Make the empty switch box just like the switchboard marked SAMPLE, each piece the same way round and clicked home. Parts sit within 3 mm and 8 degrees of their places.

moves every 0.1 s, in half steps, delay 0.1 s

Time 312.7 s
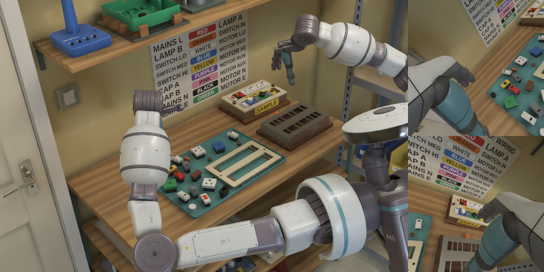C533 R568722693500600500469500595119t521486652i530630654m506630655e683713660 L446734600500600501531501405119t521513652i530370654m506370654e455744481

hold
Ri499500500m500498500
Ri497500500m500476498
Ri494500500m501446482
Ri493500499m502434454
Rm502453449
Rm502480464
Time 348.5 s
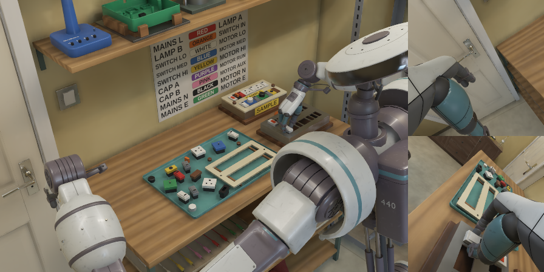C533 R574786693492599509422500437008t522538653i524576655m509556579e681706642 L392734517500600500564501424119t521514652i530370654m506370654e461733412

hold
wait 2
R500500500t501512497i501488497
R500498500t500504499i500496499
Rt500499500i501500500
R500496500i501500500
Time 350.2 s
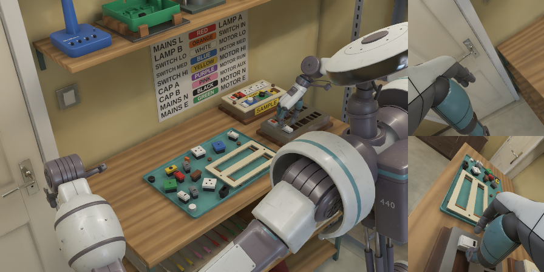C533 R574780693496600509407499463019t522530653i523585655m509554591e689702640 L392734518500600501564501424119t521514652i530370654m506370654e461733412

R500498500494578503500
R499496501494570503500
R499500499496562501500
R499498501497560503500
R499498501497560503500
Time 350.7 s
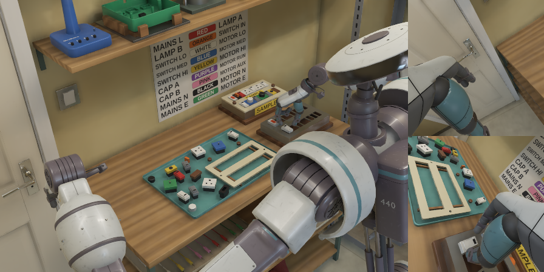C533 R574779693499600505403498523020t522530653i523585655m509555592e697696636 L392734517500600501564501424119t521514652i530370654m506370654e461733412

R500498500496560501500
R499500499496560501500e506522492
R499498501497562500500
R500500500496564498500
R499496501497546500500
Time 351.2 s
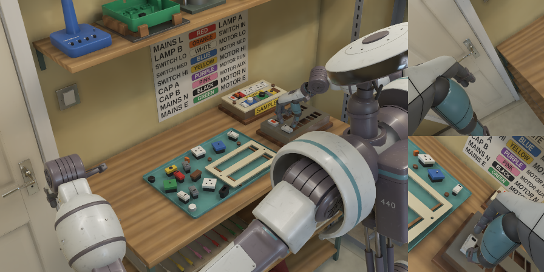C533 R574778693500600499432500573020t522530653i523585655m509555592e698699635 L392733517499600501564501424119t521514652i530370654m506370654e461733412

R500500500500522500500
hold
hold
R506496495
R513492488
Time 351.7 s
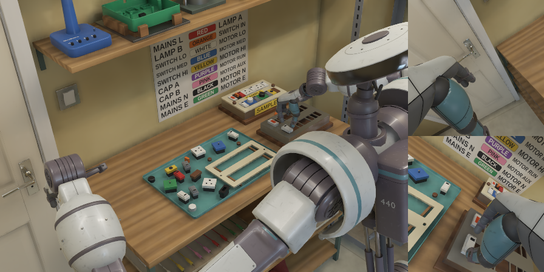C533 R575778693500600500435500576020t522530653i523585655m509555592e698700634 L392734517499600501564501424119t521514652i530370654m506370654e461733412

R522496479
R525506474
R521510478
R515510486
R506514495
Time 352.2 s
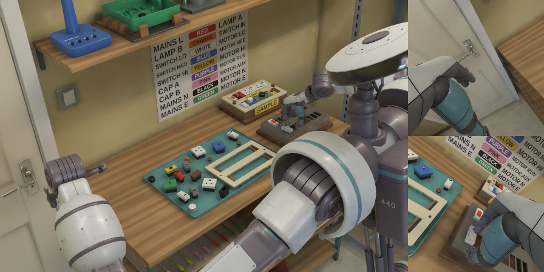C533 R580779688500600500435500576020t522530653i523585655m509555592e703697632 L392733517499600501564501424119t521514652i530370654m506370654e461733412

R501522499
R500526500
R500526500i500501500
R503532497t499501500
R504534499i499503501
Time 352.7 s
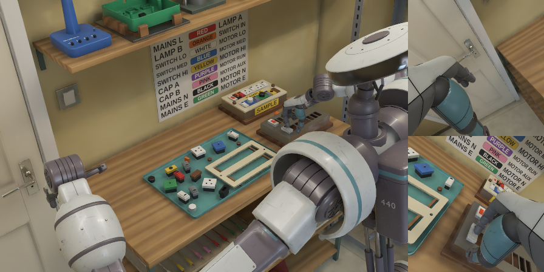C533 R580783688498600501435498576019t521530653i523584654m509555592e703699631 L392734517500600501564501424119t521514652i530370654m506370654e461733412

R501528501i499503501
R503522500
R501504499
R501486499i499505501
R500484503
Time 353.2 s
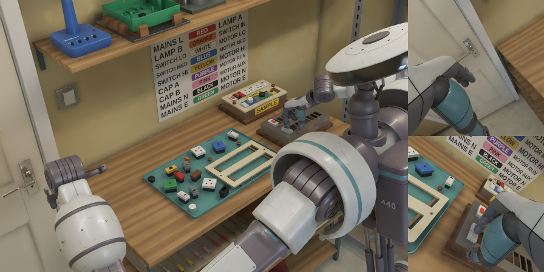C533 R580782687499600501435499576020t521531653i522587655m509555592e703698631 L392734517500600500564501424119t521514652i530370654m506370654e461734412

R500486503i500501500
Ri500498500
hold
R497498500t500498500i500500499
R484486504t500495500i499504499
